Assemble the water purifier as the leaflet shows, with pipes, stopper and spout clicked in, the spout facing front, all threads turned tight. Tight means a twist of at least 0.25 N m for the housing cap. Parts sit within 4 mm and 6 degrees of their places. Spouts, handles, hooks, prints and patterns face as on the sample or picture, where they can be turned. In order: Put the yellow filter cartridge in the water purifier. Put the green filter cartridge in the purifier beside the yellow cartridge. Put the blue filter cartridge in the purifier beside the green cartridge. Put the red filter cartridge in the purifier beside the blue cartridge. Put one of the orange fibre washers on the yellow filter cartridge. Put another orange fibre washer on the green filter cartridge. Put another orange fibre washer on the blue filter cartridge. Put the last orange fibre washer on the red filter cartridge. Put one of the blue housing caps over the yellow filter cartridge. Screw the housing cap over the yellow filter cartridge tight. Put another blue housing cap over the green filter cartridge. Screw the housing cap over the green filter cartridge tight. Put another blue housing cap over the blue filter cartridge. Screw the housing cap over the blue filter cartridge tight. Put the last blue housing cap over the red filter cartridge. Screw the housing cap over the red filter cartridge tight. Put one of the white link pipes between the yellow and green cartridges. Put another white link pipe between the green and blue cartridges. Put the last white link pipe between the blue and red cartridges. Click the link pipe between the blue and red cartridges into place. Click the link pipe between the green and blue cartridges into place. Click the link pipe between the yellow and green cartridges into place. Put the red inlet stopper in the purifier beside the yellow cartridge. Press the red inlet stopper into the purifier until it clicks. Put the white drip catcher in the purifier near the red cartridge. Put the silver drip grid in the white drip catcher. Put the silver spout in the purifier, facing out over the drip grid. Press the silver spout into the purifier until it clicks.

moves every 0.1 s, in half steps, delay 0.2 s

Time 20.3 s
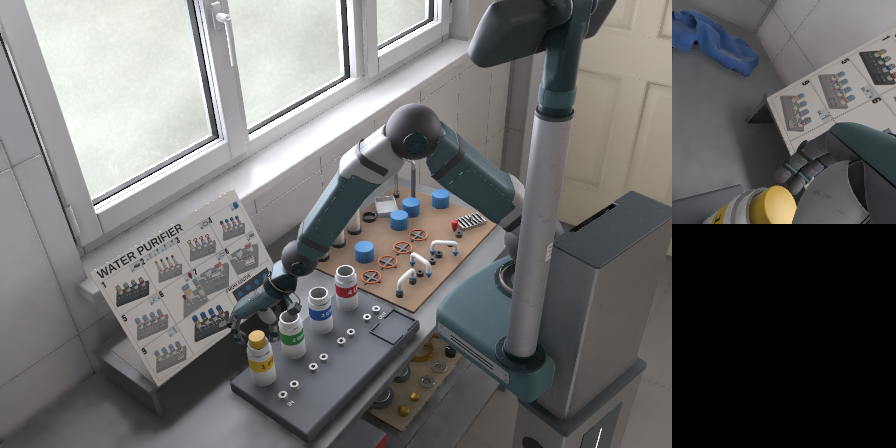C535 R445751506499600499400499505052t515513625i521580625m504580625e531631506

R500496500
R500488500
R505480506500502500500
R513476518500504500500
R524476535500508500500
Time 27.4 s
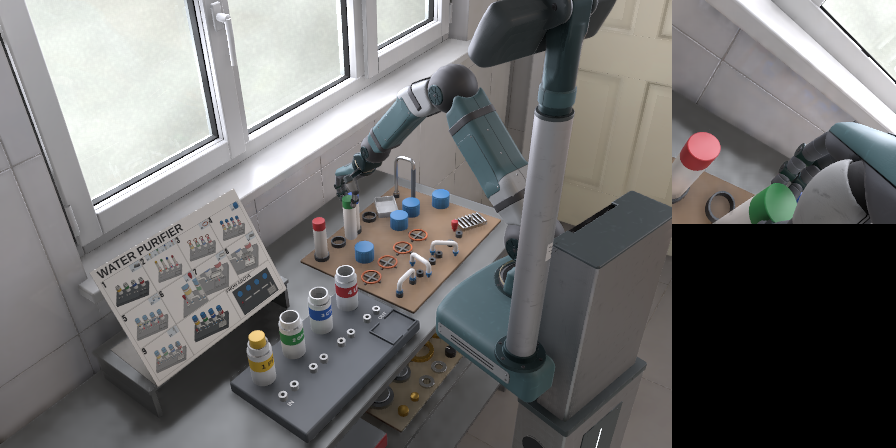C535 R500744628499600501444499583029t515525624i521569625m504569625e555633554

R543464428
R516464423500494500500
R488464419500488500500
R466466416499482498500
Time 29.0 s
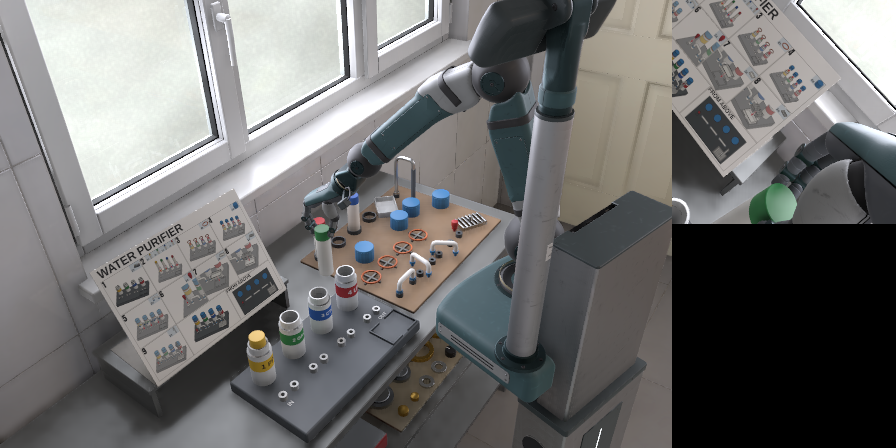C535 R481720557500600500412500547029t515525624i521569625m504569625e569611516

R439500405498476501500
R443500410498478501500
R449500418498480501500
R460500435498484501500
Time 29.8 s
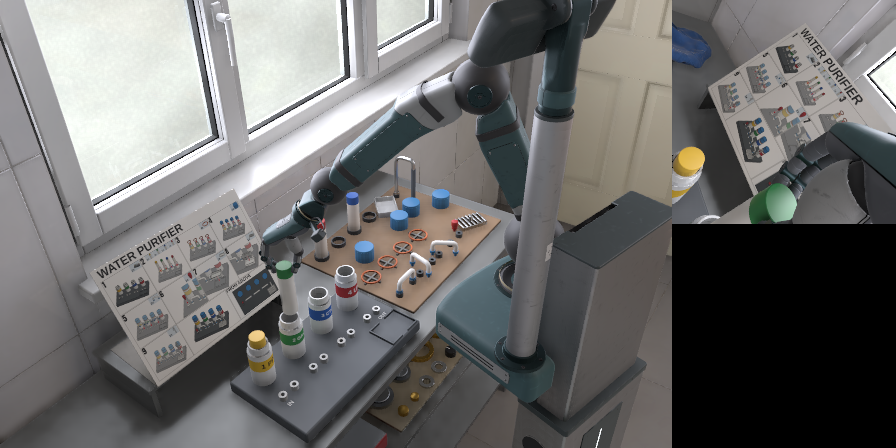C535 R462720526500600500402500520029t515525624i521569625m504569625e560613510

R499500498
hold
R500502500501498502500
R502506499
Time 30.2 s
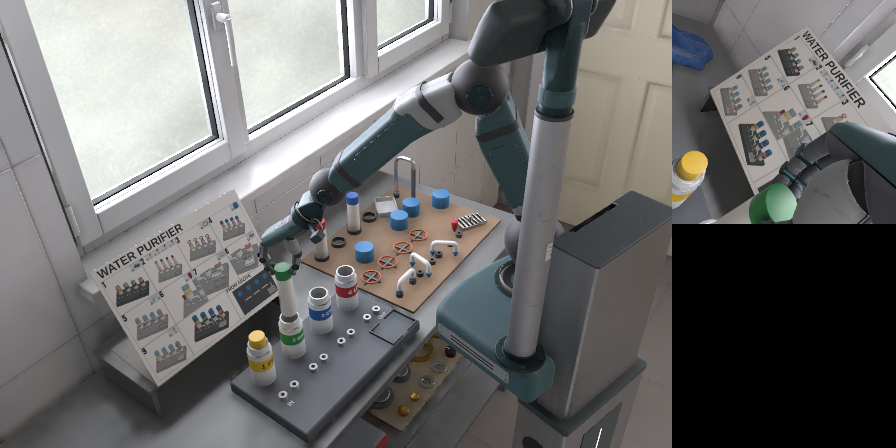C535 R462720525500600499402500520029t515525624i521569625m504569625e559613510

R504510500501500502500
R503514501
R503518501501500502500
R500518500
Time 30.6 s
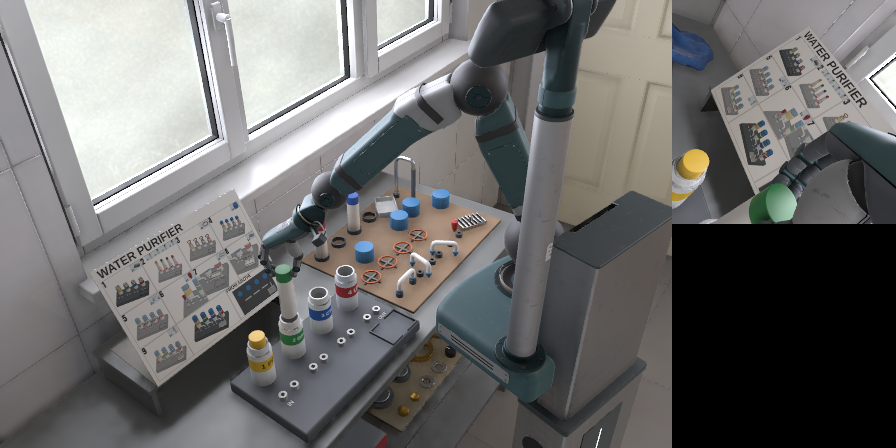C535 R462722525498600500402498520029t515525624i521569625m504569625e559614510

R500516500
R500512500
R500508500
hold
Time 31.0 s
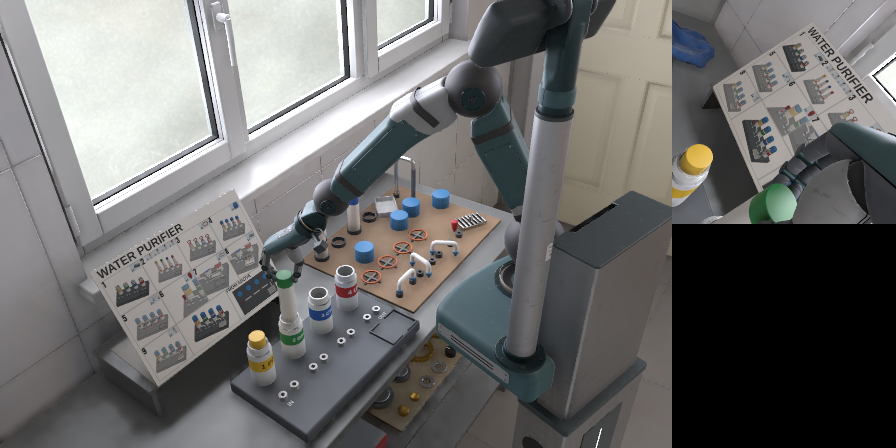C535 R462726525498600500402498520029t515525624i521569625m504569625e557614511

hold
hold
R502508499
R502518499
R500534500
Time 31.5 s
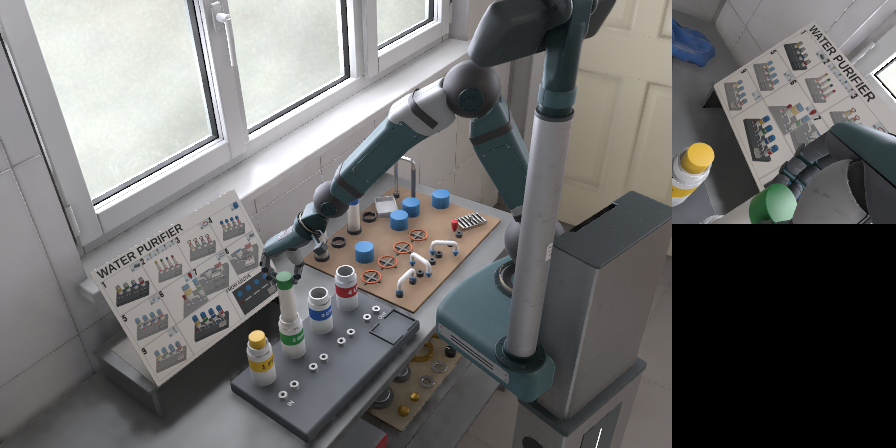C535 R462726525498600500402498520029t515525624i521569625m504569625e556615511

R500548500
R500556500
R500560500
R501558502
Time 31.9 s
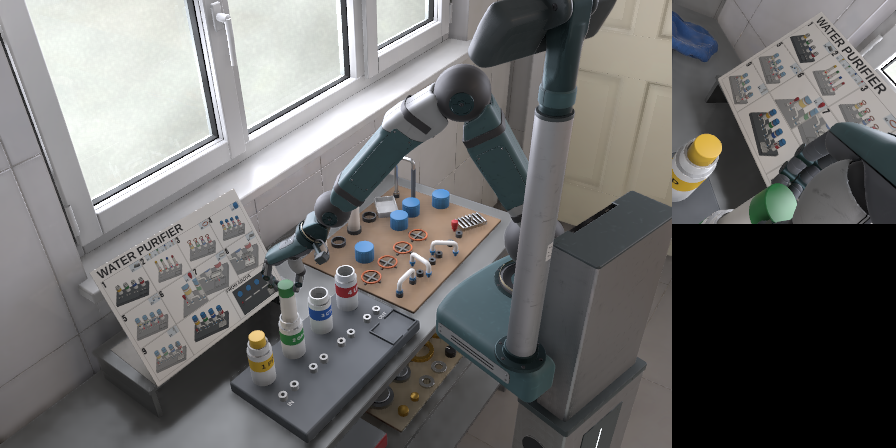C535 R462734525498600500402498520029t515525624i521569625m504569625e551617512

R501554502
R500544500
R500532500
R500518500
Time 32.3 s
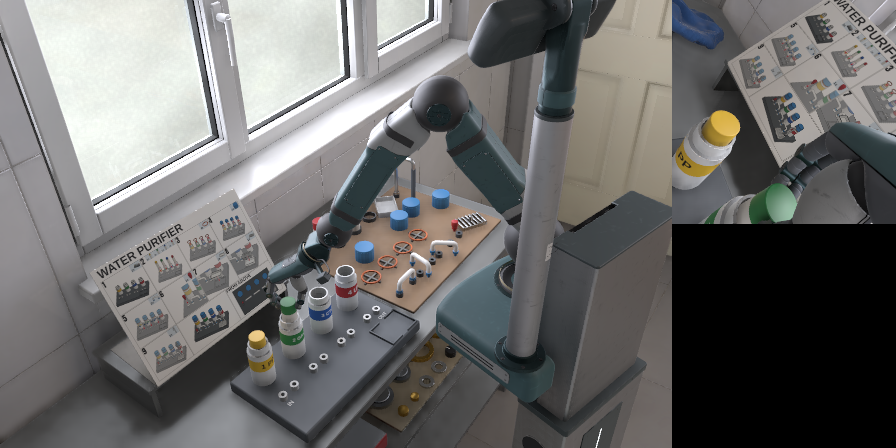C535 R462745525498600500402498520029t515525624i521569625m504569625e542623513

R500508500
hold
R502500499
hold
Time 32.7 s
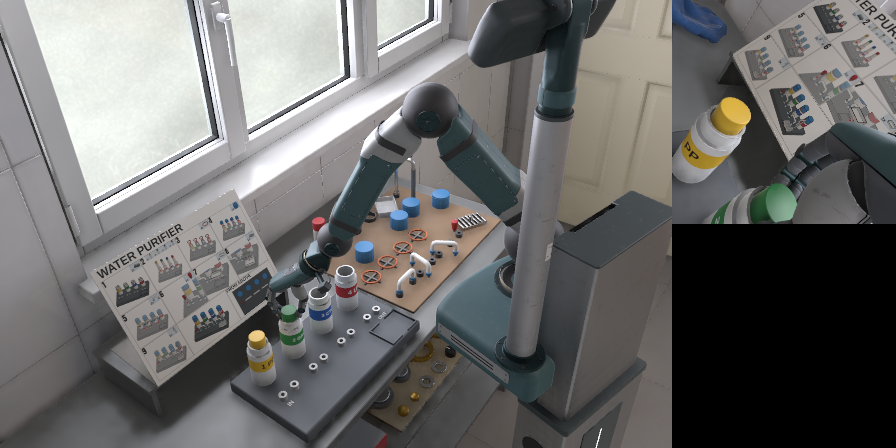C535 R462751525498600500402498520029t515525624i521569625m504569625e539625514

hold
R500500500t500514497i500491498m500494498
Rt500505499i500497499m500498499
Rt500499500i500501500m500501500
Rt500497500i500503500m500503500
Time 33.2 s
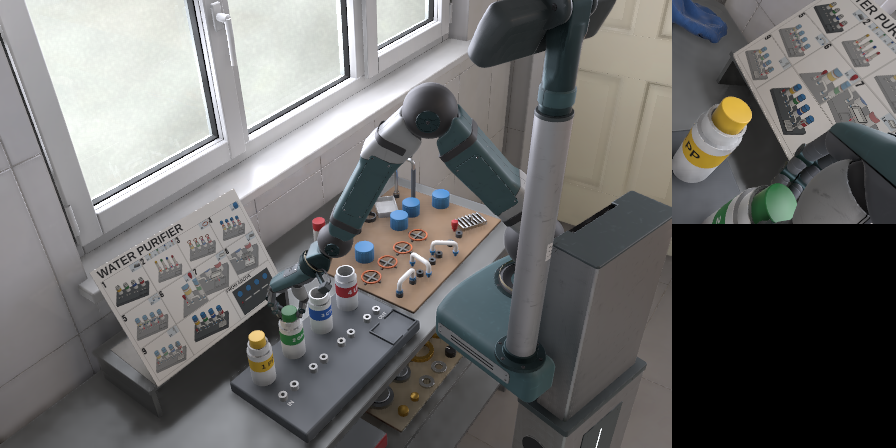C535 R462752525498600500402498520029t515525624i521569625m504569625e539625514

Rt500495500i500505500m500505500
Rt500490500i500511500m500511500
Rt500492500i500508500m501508500
Ri500503500
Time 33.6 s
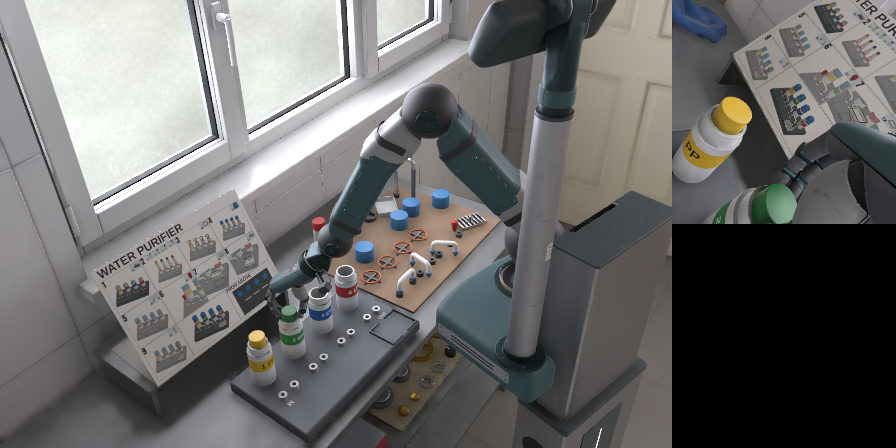C535 R462752525498600500402498520036t515521624i521573625m504572625e539625514

Rt500499500
hold
R500498500
R501492502
R502484504
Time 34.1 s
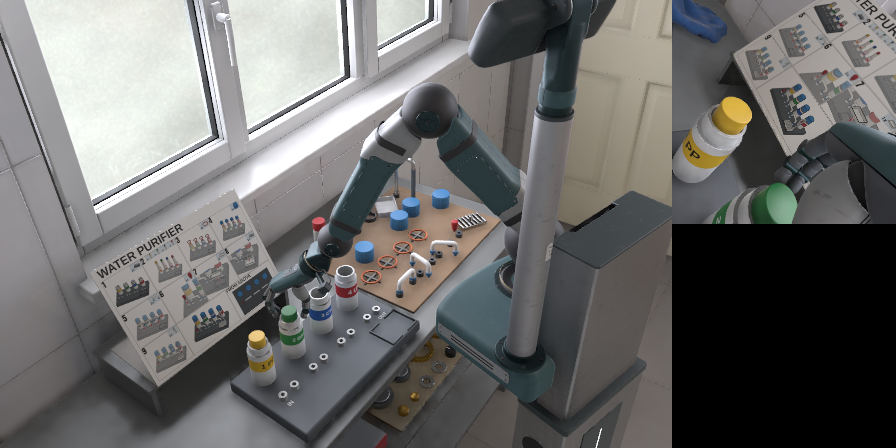C535 R462752525498600500402498520050t515514624i521579625m504580625e539625514

R509478514500504500500
R517474527500508500500
R531478550500512500500
R542484569500516500500
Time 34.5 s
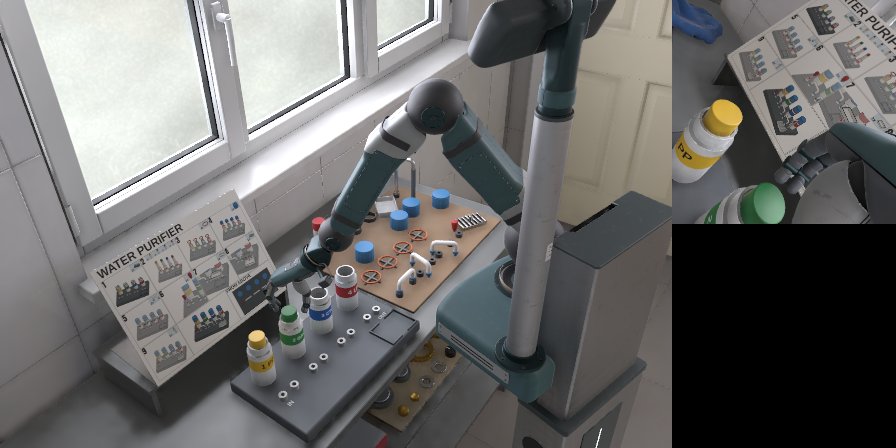C535 R463748527498600500402498522050t515514624i521579625m504580625e541624514

R552494584499522498500
R556500593499524498500
R559504596502524499500
R560504597502526499500
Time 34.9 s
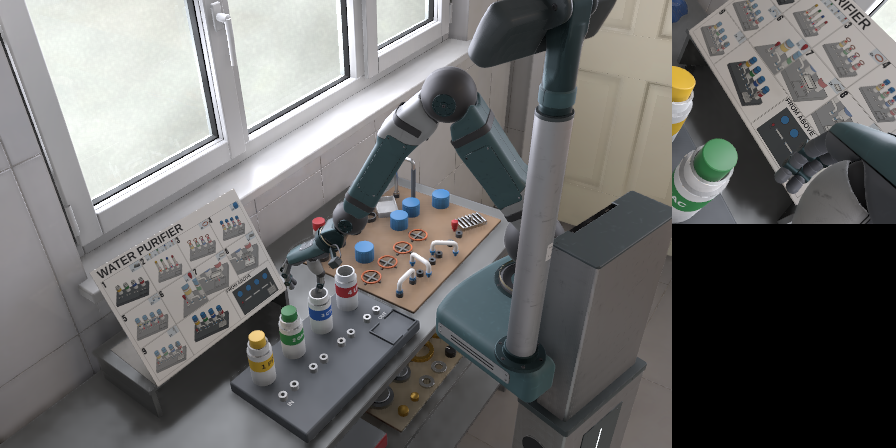C535 R473745543498600500406498535050t515514624i521579625m504580625e547620518

R561504599499526498500
R559502600500526500500
R561504599502526499500
R562504601502526499500
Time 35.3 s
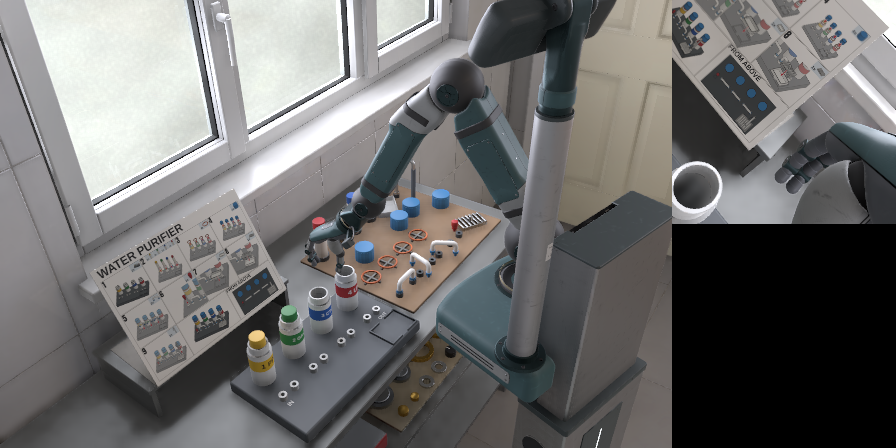C535 R485746563498600500415499553050t515514624i521579625m504580625e552619526

R562504601499526498500
R562502601499526498500
R564502600502524499500
R561504599502524499500
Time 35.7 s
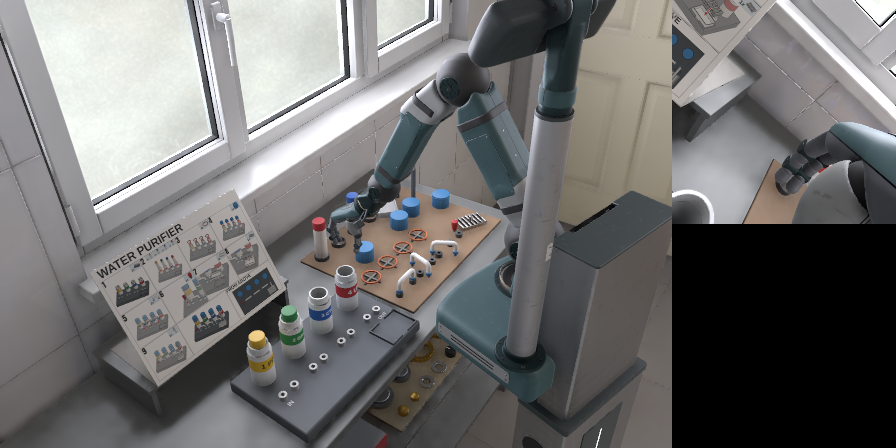C535 R498747584499600500427499568050t515514624i521579625m504580625e556620533

R559504600500524500500
R553504601500522500500
R535504601502518499500
R516502603502512499500
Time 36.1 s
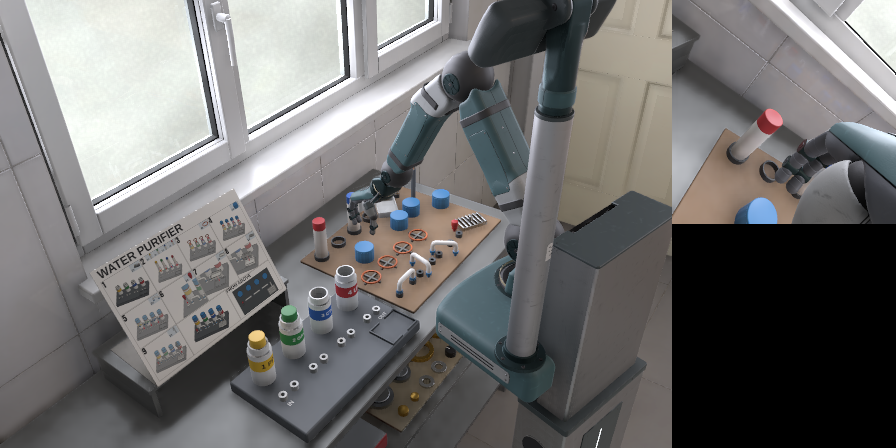C535 R510747605499600500441500581050t515514624i521579625m504580625e560622542

R495502605502508499500
R478504606500506500500
R469504606500504500500
R465504603500504500500
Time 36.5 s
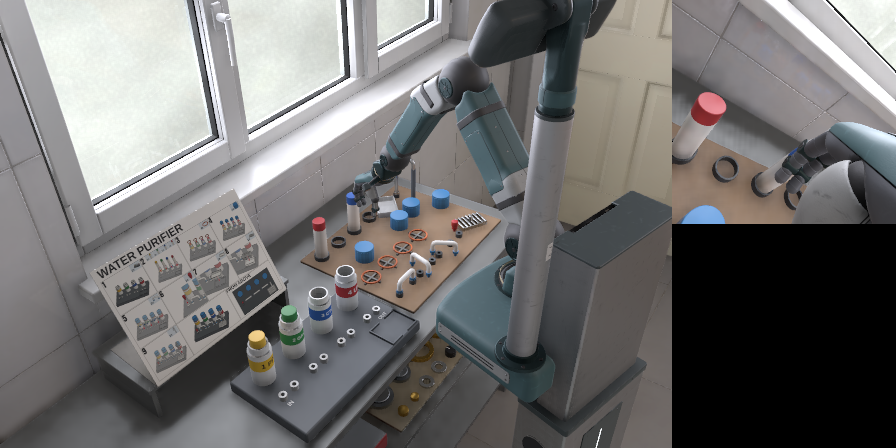C535 R511748627500600500448500586050t515514624i521579625m504580625e560629552

R468502591
R473502577503502501500
R480500556
R485500534
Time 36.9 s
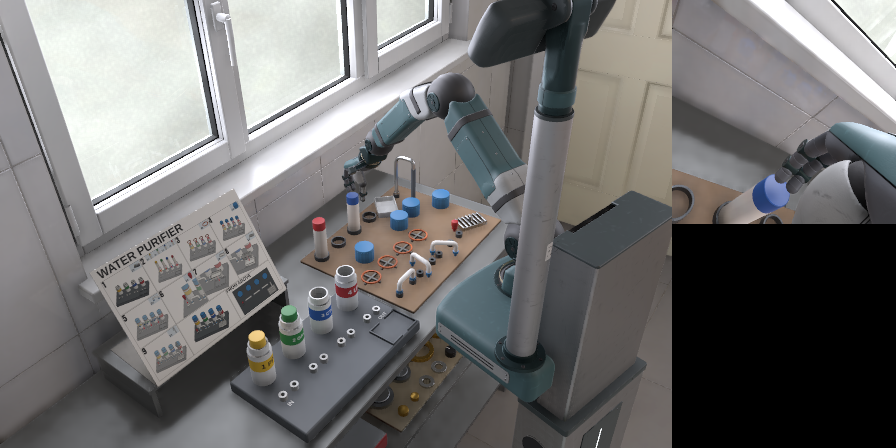C535 R504749648500600499451501587050t515514624i521579625m504580625e556641563

R494500514
R498500505
hold
hold
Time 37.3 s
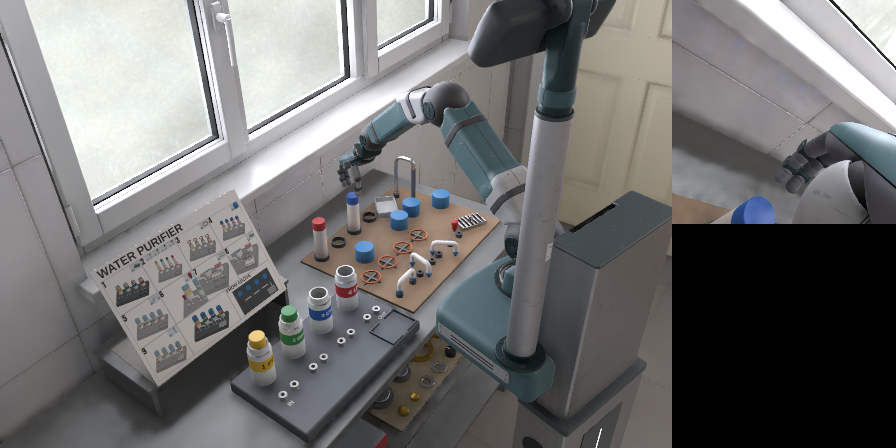C535 R501749655500600500451500587050t515514624i521579625m504580625e554648567

R499510498
R499520498
R500530500
R500536500
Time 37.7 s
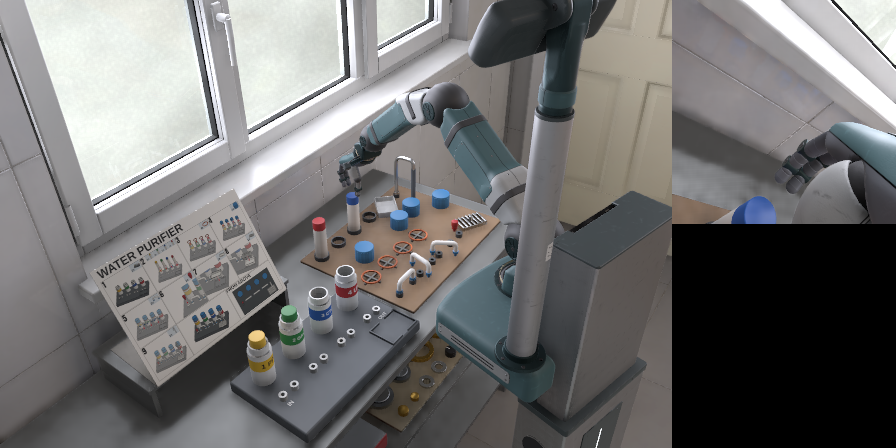C535 R501750655500600500451500587050t515514624i521579625m504580625e554648568

R500530500
R500518500
hold
hold
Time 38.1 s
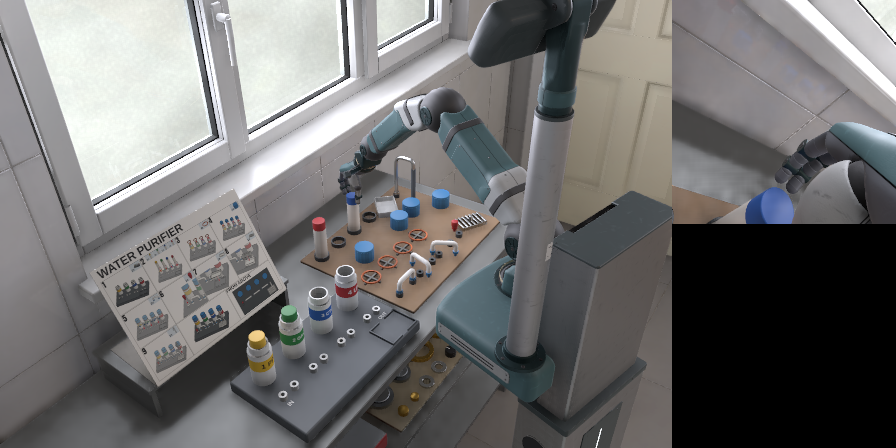C535 R501757655500600500451500587050t515514624i521579625m504580625e553652569

hold
Rt500505500i500495500m500495500
hold
Rt500505500i500495500m500495500
Rt500504500i500496500m500495500
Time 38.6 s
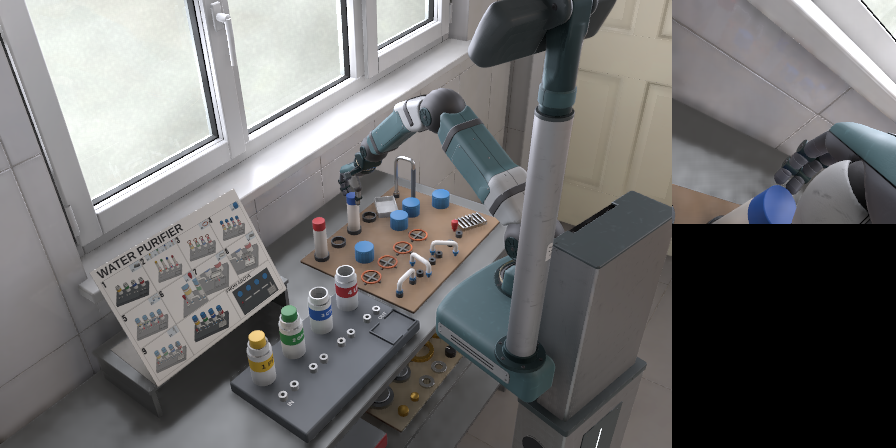C535 R501757655500600500451500587046t515516624i521577625m505577625e553652570

Rt500504500i500496500m500495500
Rt500504500i500496500m500495500
Rt500505500i500496500m500495500
Rt500505500i500496500m500495500
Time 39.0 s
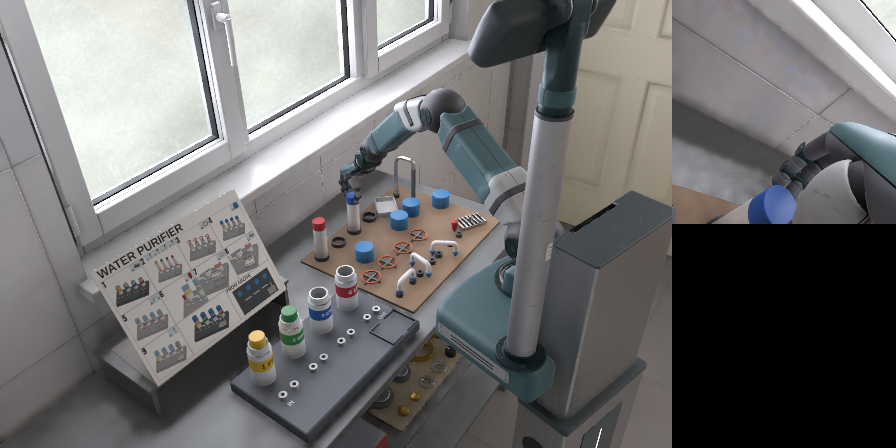C535 R501757655500600500451500587035t515521625i521571625m505571625e553652570

Rt500501500i499500500m499500500
Rt501509498i500496499m500498499
Rt501517496i500491498m500496498
Rt502520495i500488497m500493498
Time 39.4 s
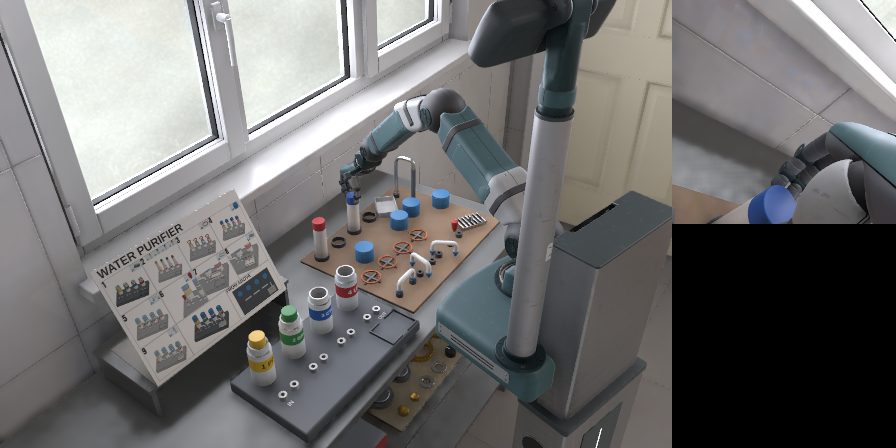C535 R501757655500600500451500587032t515522625i521570625m504569626e553652570

R500498500t501519495
R500494500t501520494i499487496m500492497
R501484497
R505472491
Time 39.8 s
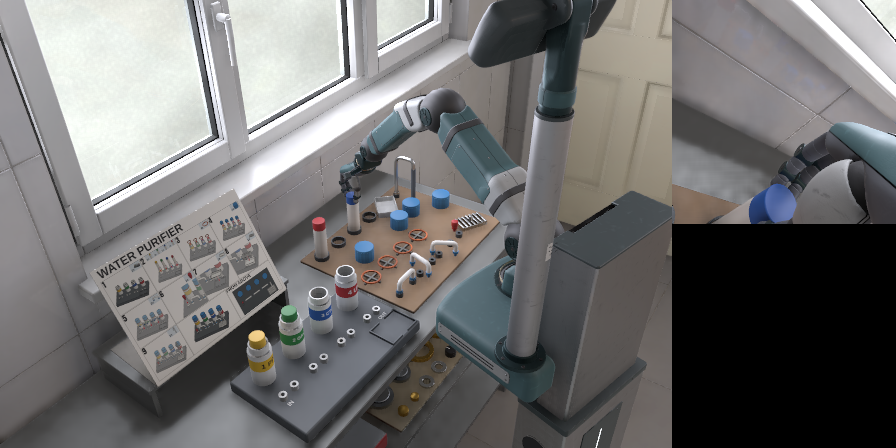C535 R501757655500600500451500587029t515525624i521569625m504568625e553652570

R508464476
R515456457
R523456438500498500500
R531458421
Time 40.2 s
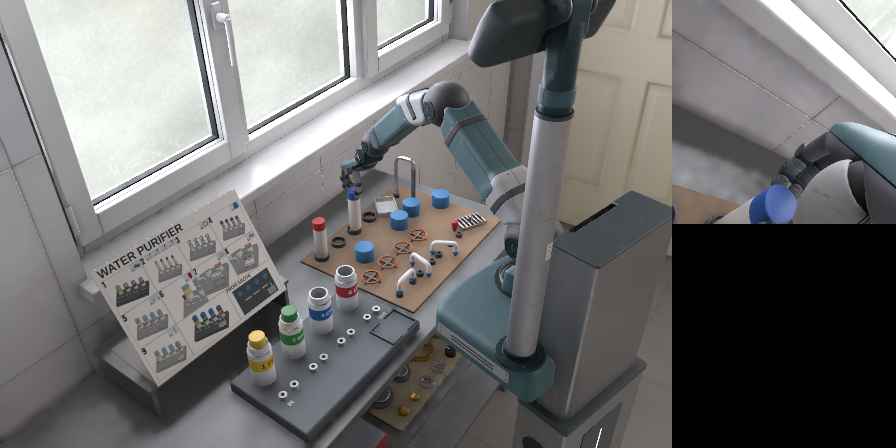C535 R502751651500600500451499587029t515524624i521568625m504568625e554647567

R533462411499496498500
R534464406
R531466403497496499500
R524466402497494499500
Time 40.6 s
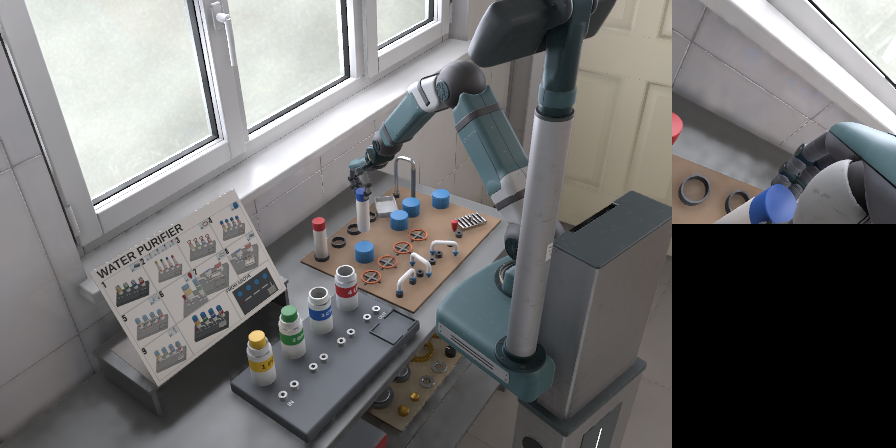C535 R509742634500600501449499586029t515524624i521568625m504568625e560632556

R508466405499492498500
R491464407499488498500
R474464408499484498500
R458466409497482499500
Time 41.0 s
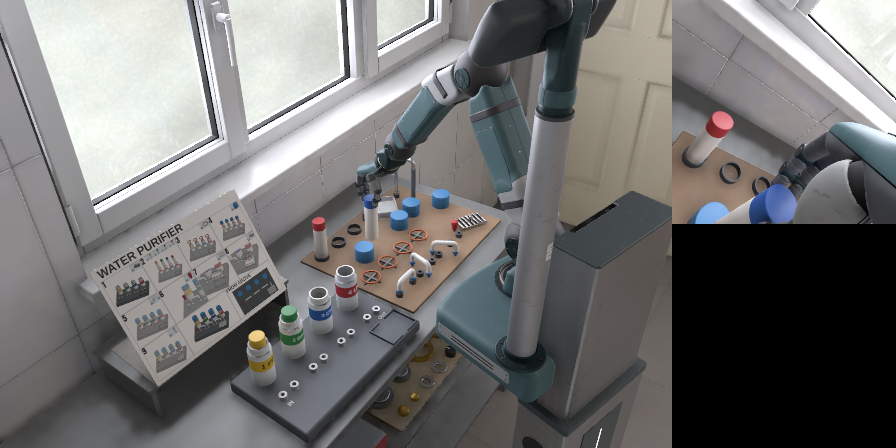C535 R513735613500600501444499583029t515524624i521568625m504568625e566620541

R449466409498480501500
R445464409500478500500
R444466407500476500500
R444468407498476501500
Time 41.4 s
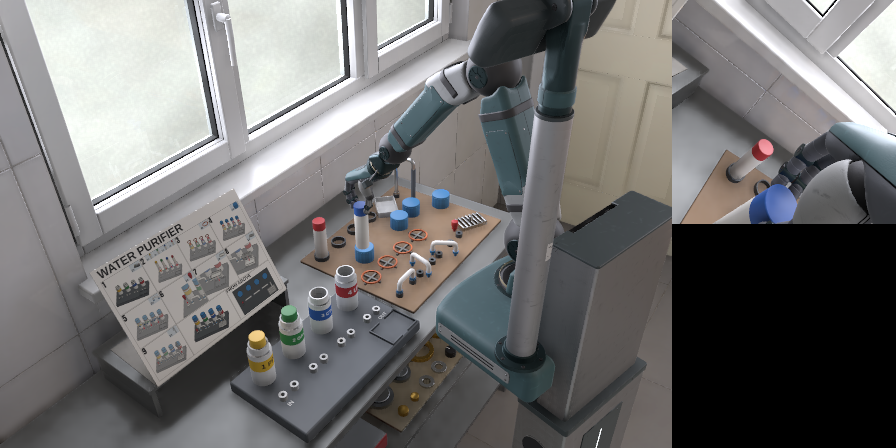C535 R505727593500600501433499574029t515524624i521568625m504568625e569614528

R443474405497476499500
R442482403497474499500
R441490402500474500500
R441494400498474501500
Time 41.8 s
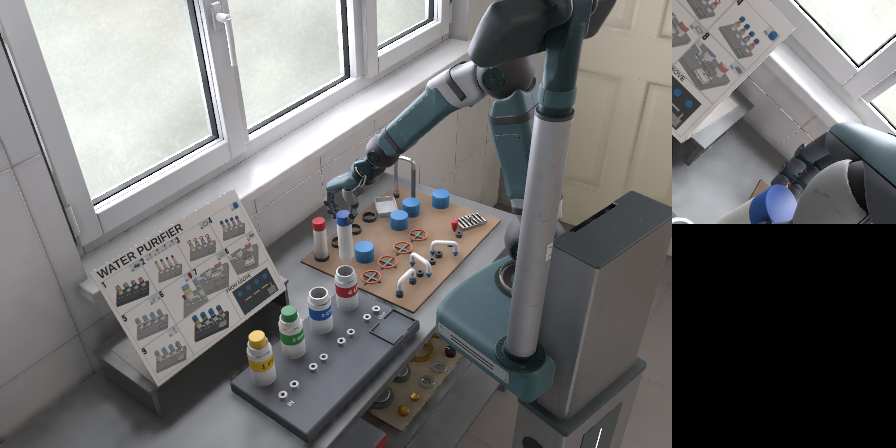C535 R494721573500600501420500561029t515524624i521568625m504568625e572611519

R443498405498476501500
R450500415498478501500
R461500432500482500500
R473498453500488500500
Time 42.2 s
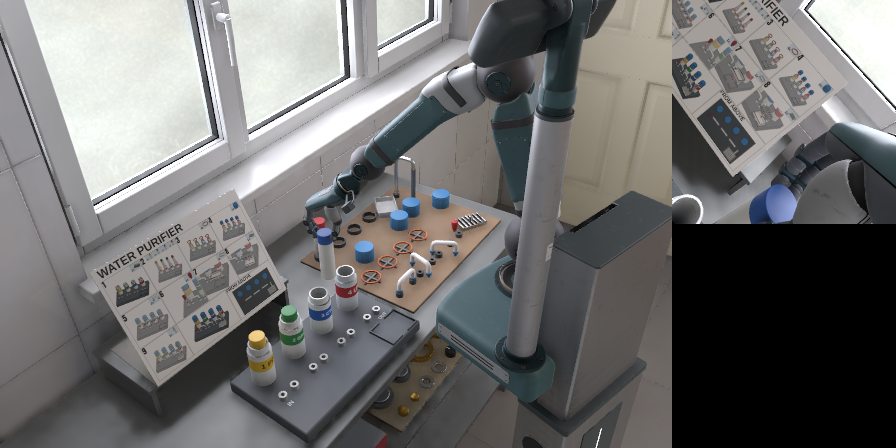C535 R483720554500600501410500545029t515524624i521568625m504568625e571610514

R483498473498494501500
R491500486
hold
hold
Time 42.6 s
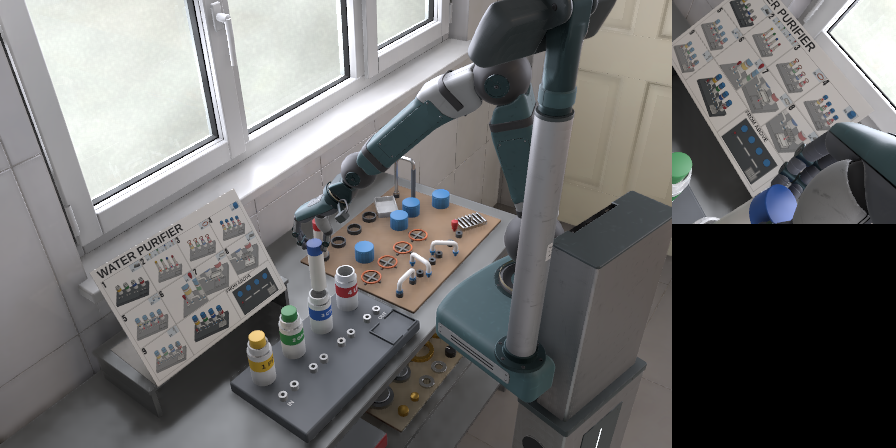C535 R478720546500600500407500538029t515524624i521568625m504568625e569610513

hold
R500502500
R500508500501500502500
R502514499
R502518499
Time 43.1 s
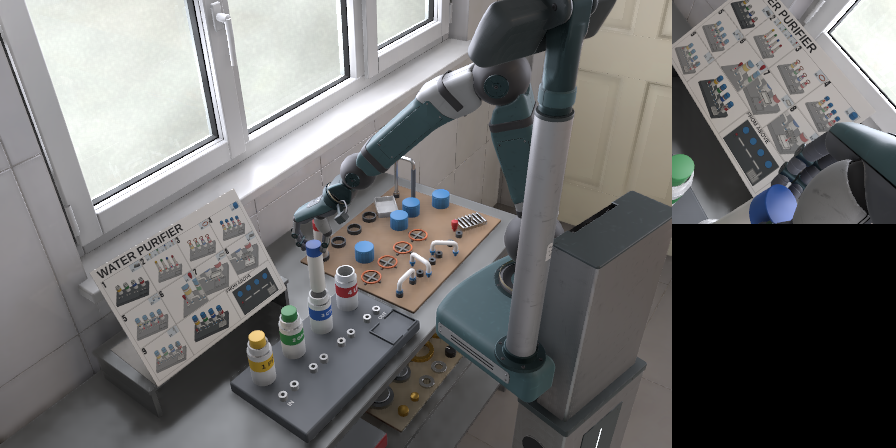C535 R478720545500600500407500538029t515524624i521568625m504568625e569611513

R502518499
R502518499
R500514500
R500510500
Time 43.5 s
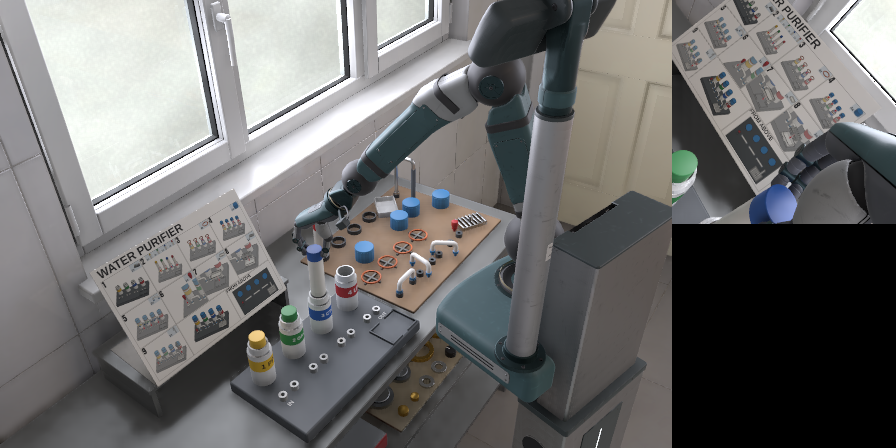C535 R478724545499600500407499537029t515524624i521568625m504568625e566611513

hold
hold
hold
R500508500
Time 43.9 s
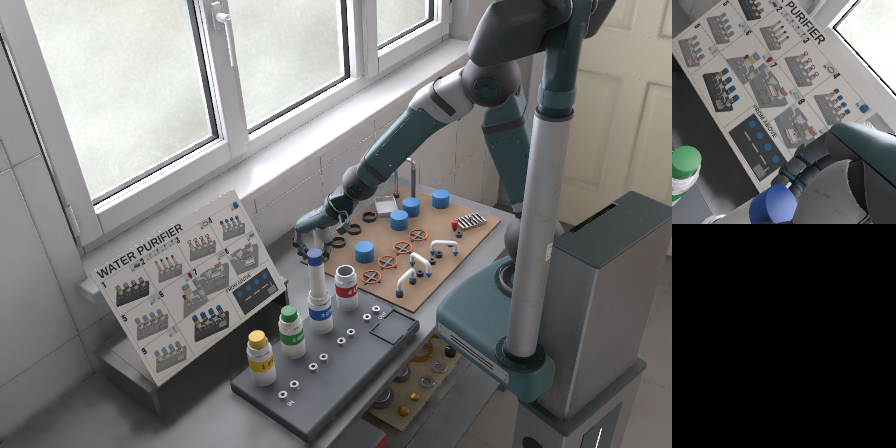C535 R478726545499600500407499537029t515524624i521568625m504568625e565612514

R500520500
R500534500
R500548500
R500556500
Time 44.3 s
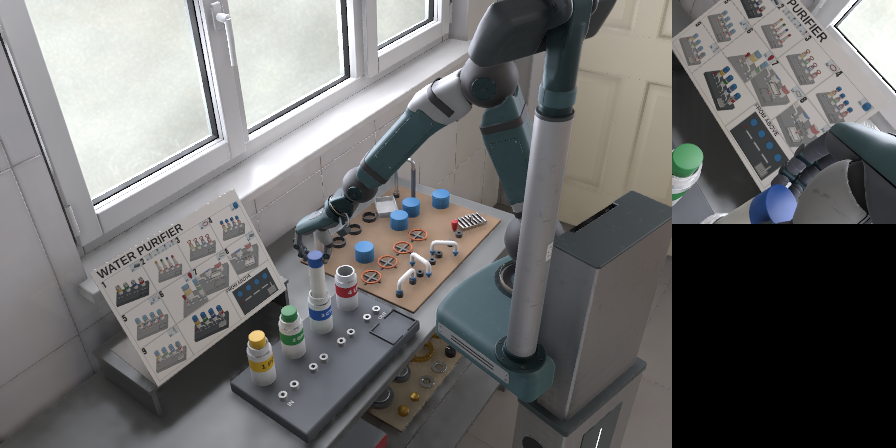C535 R478728545499600500407499537029t515524624i521568625m504568625e563612515

R500560500
R500558500
R500554500
R500544500
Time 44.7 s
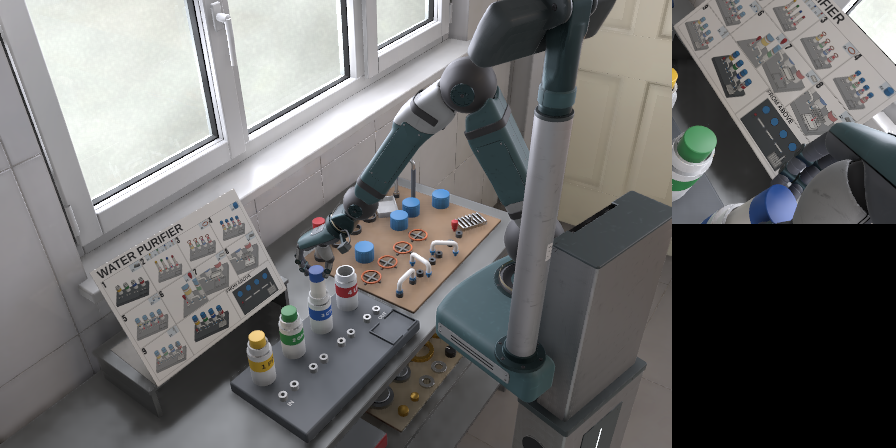C535 R478740545499600500407499537029t515524624i521568625m504568625e554616518

R502532499
R503520501
R501510502
R500502500
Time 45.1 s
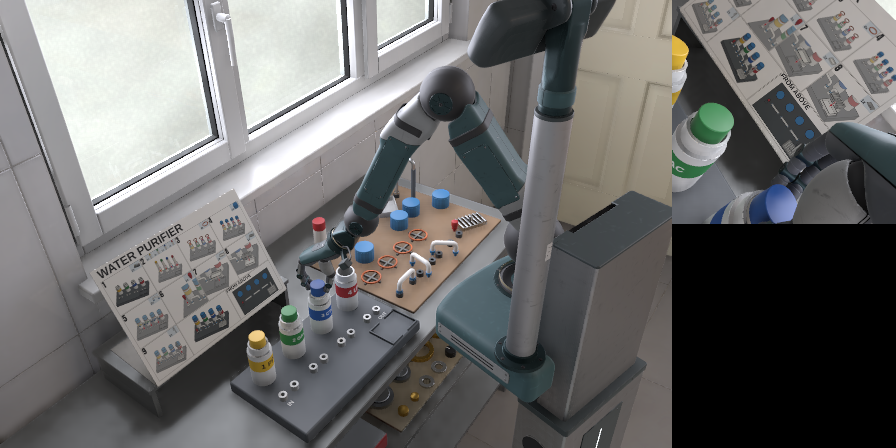C535 R478750545499600500407499537029t515524624i521568625m504568625e547621521

hold
hold
hold
Rt500510498i500493499m501496499
Rt500499500i500499500m500499500
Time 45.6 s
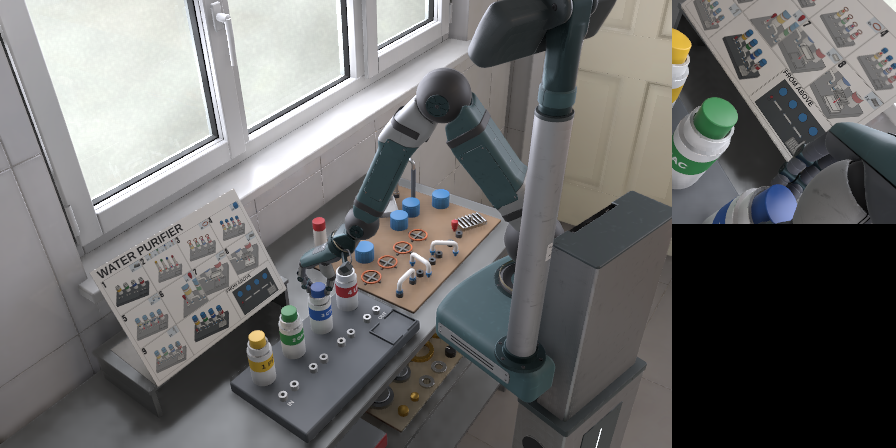C535 R478752545499600500407499537029t515524624i521568625m504568625e546622522

Rt500498500i500502500m500502500
Rt500497500i500504500m500504500
Rt500491500i500511500m500511500
Rm500510500
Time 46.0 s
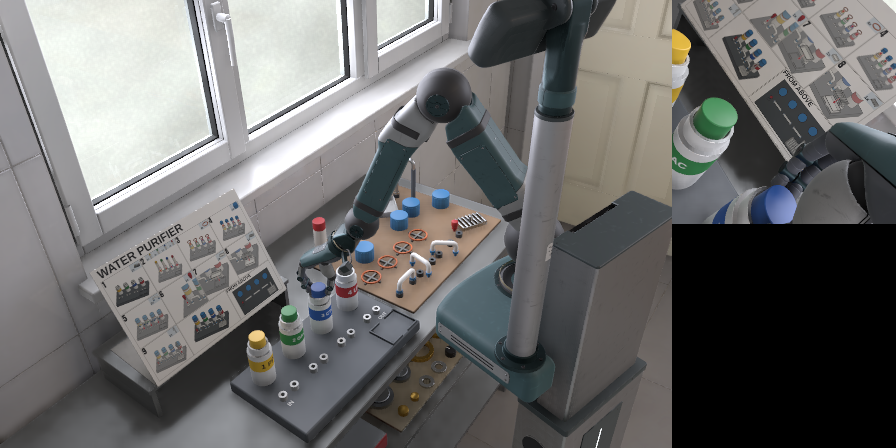C535 R478752545499600500407499537033t514522624i521570625m504569625e546622522

Rt501495500i500506500
Ri500501500m500502500
hold
hold
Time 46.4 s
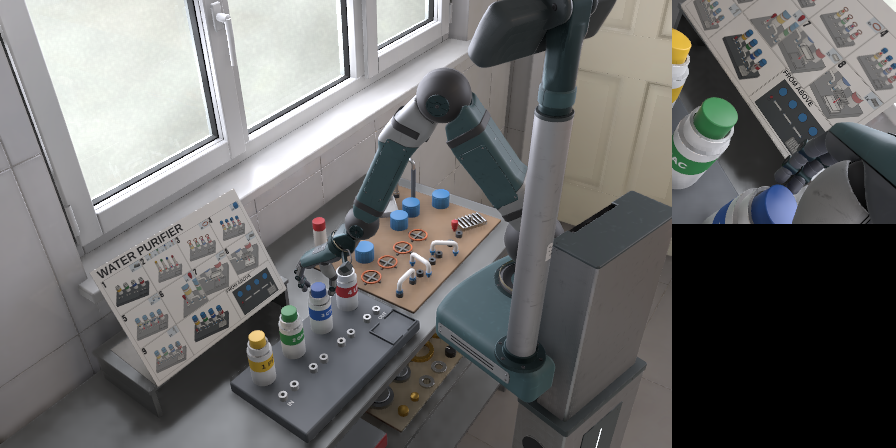C535 R478752545499600500407499537050t515514624i521579625m504580625e546622522

R500496500
R500490500
R501482506
R501474520500504500500
R499476538500508500500
R498482561500512500500
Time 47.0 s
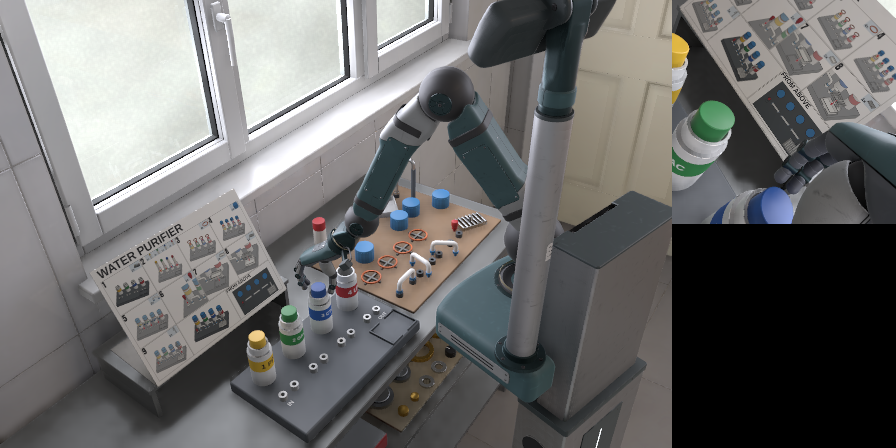C535 R478750545499600500407499538050t515514624i521579625m504580625e547621521

R499490580500516500500
R499500594500518500500
R500504602500520500500
R502506606500520500500
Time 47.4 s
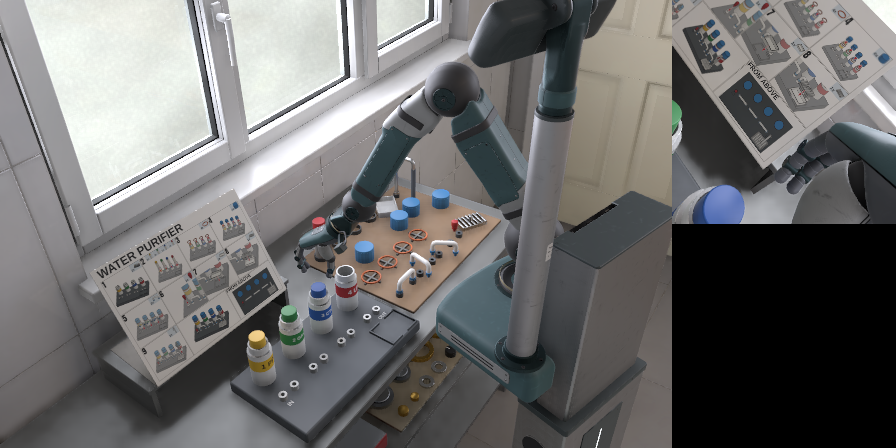C535 R478746557499600500411499546050t515514624i521579625m504580625e550620525

R501506604500518500500
R499504605502516499500
R500506606502516499500
R502506606500516500500
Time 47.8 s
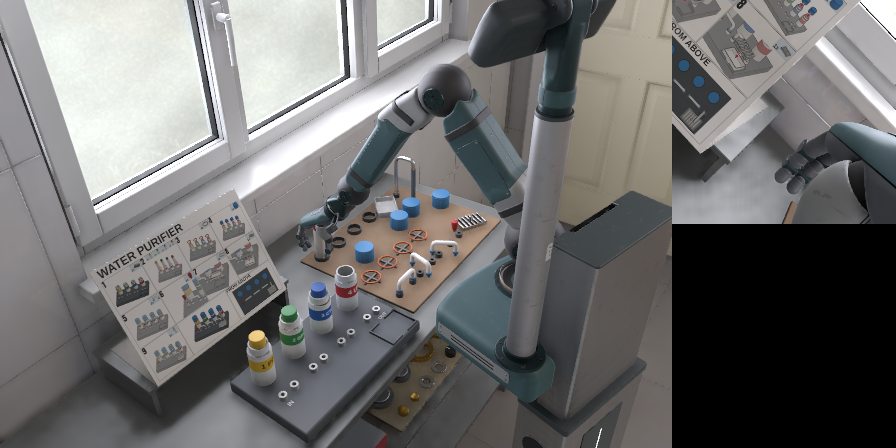C535 R477747579499600500419500558050t515514624i521579625m504580625e547625534

R501504604500514500500
R501504604503514501500
R502506597503512501500
R501504586500510500500
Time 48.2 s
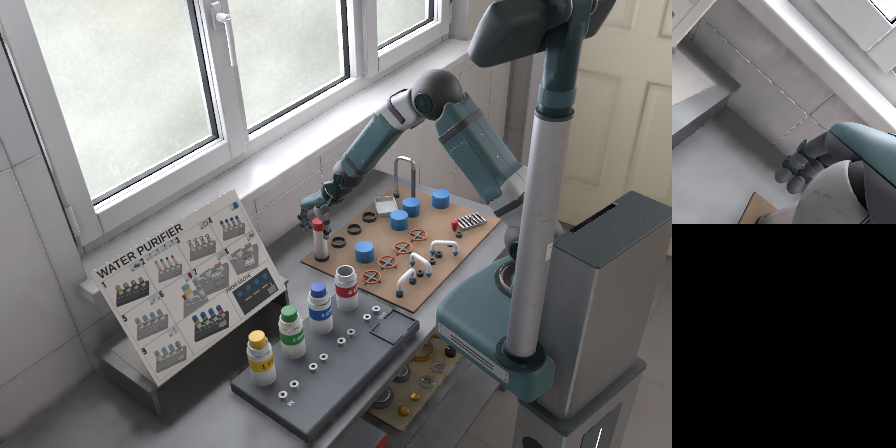C535 R476748602500600499426501567050t515514624i521579625m504580625e546632544

R502502568500508500500
R502502546
R503502525503502501500
R503500510501502502500
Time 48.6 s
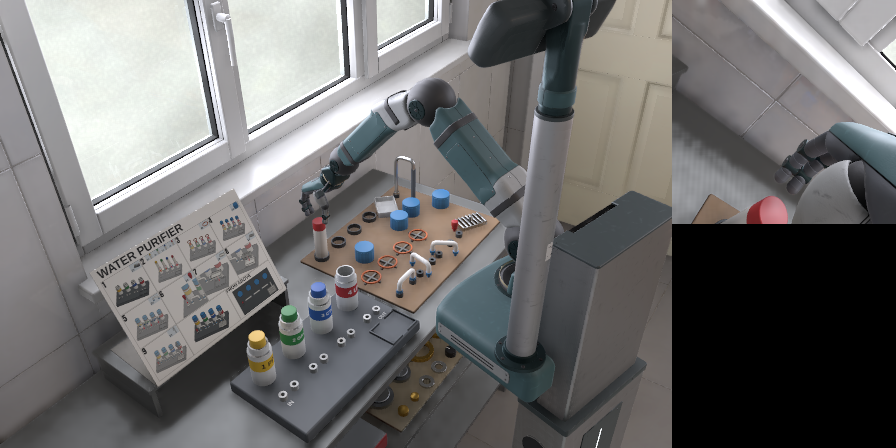C535 R476749620500600499432501573050t515514624i521579625m504580625e544639553

hold
hold
hold
R499510498
